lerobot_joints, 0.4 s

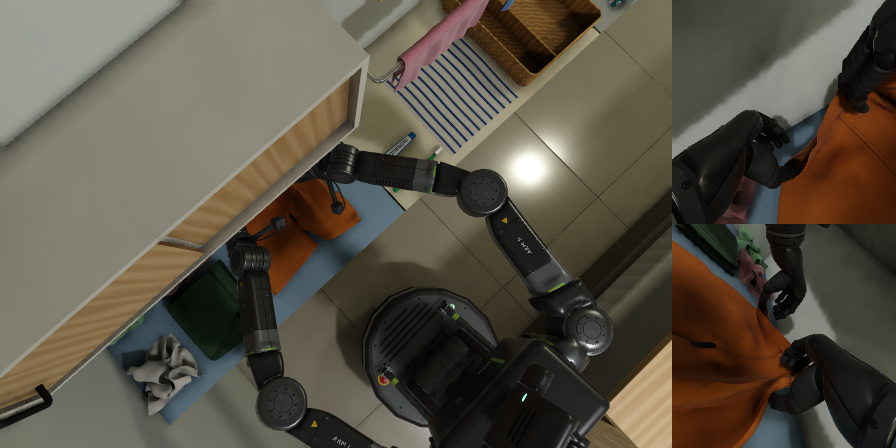R joints 97 16 -101 49 108 -25 -35, 761 -42 59, 40 5 -92, 52 81 27, 50, tips 15 14 124, 21 79 125, 4 79 125, -12 80 122, -27 82 109. L joints 102 17 -112 52 63 -31 60, 788 115 53, 28 -10 -95, -96 4 -29, 32, tips 15 -23 124, 21 -70 125, 4 -71 125, -13 -71 121, -28 -73 110. Torso joints 187. Base. Camera 476 50 1179, 8 -9 -99, -71 -70 0
{"right_j1.pos": 97.4, "right_j2.pos": 15.7, "right_j3.pos": -101.0, "right_j4.pos": 49.5, "right_j5.pos": 108.0, "right_j6.pos": -25.4, "right_j7.pos": -35.4, "right_grip.pos": 52, "right_thumb_x.pos": 14.7, "right_thumb_y.pos": 14.3, "right_thumb_z.pos": 124.4, "right_index_x.pos": 20.9, "right_index_y.pos": 79.4, "right_index_z.pos": 125.2, "right_middle_x.pos": 4.2, "right_middle_y.pos": 79.2, "right_middle_z.pos": 125.3, "right_ring_x.pos": -12.3, "right_ring_y.pos": 80.2, "right_ring_z.pos": 121.5, "right_little_x.pos": -27.4, "right_little_y.pos": 81.8, "right_little_z.pos": 109.2, "left_j1.pos": 101.6, "left_j2.pos": 16.5, "left_j3.pos": -112.3, "left_j4.pos": 52.2, "left_j5.pos": 62.6, "left_j6.pos": -30.7, "left_j7.pos": 60.5, "left_grip.pos": 34, "left_thumb_x.pos": 14.6, "left_thumb_y.pos": -23.3, "left_thumb_z.pos": 124.0, "left_index_x.pos": 20.7, "left_index_y.pos": -70.4, "left_index_z.pos": 125.1, "left_middle_x.pos": 4.3, "left_middle_y.pos": -70.7, "left_middle_z.pos": 125.4, "left_ring_x.pos": -12.6, "left_ring_y.pos": -70.9, "left_ring_z.pos": 121.2, "left_little_x.pos": -27.9, "left_little_y.pos": -72.9, "left_little_z.pos": 109.5, "t1.pos": 186.7, "forward.pos": 0.0, "left.pos": 0.0, "turn_left.pos": 0.0}

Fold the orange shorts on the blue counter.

{"right_j1.pos": 100.6, "right_j2.pos": 18.2, "right_j3.pos": -103.1, "right_j4.pos": 54.8, "right_j5.pos": 105.3, "right_j6.pos": -23.0, "right_j7.pos": -27.5, "right_grip.pos": 50, "right_thumb_x.pos": 15.3, "right_thumb_y.pos": 16.8, "right_thumb_z.pos": 124.4, "right_index_x.pos": 20.9, "right_index_y.pos": 78.0, "right_index_z.pos": 125.2, "right_middle_x.pos": 4.2, "right_middle_y.pos": 78.7, "right_middle_z.pos": 125.3, "right_ring_x.pos": -12.3, "right_ring_y.pos": 76.2, "right_ring_z.pos": 121.6, "right_little_x.pos": -27.4, "right_little_y.pos": 77.8, "right_little_z.pos": 109.2, "left_j1.pos": 104.2, "left_j2.pos": 18.2, "left_j3.pos": -112.4, "left_j4.pos": 56.0, "left_j5.pos": 59.3, "left_j6.pos": -31.1, "left_j7.pos": 61.7, "left_grip.pos": 39, "left_thumb_x.pos": 14.6, "left_thumb_y.pos": -21.5, "left_thumb_z.pos": 123.9, "left_index_x.pos": 20.7, "left_index_y.pos": -72.3, "left_index_z.pos": 125.1, "left_middle_x.pos": 4.3, "left_middle_y.pos": -72.7, "left_middle_z.pos": 125.4, "left_ring_x.pos": -12.6, "left_ring_y.pos": -73.0, "left_ring_z.pos": 121.4, "left_little_x.pos": -27.9, "left_little_y.pos": -75.1, "left_little_z.pos": 109.5, "t1.pos": 185.9, "forward.pos": -0.1, "left.pos": -0.1, "turn_left.pos": 0.0}
